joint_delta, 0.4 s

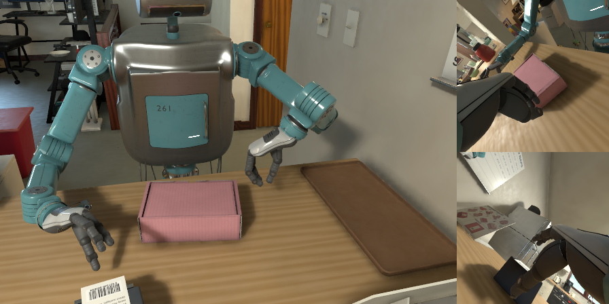R joints 45 27 -22 75 117 -27 -79, 704 -173 101, 66 53 -53, 42 33 84, 96, tips 15 -12 123, 24 106 124, 6 106 125. L joints 74 34 -38 85 91 -101 -54, 536 191 135, 1 4 -100, 11 99 5, 9, tips 15 -35 125, 21 -58 125, 4 -58 126. Torso joints 216. Base. Camera 1239 -19 593, -87 15 -47, 16 99 1

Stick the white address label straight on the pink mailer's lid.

R500488510482505487480485t500513501i500488501m500488500 L500500500500500500500499t500500500i500500500m500500500
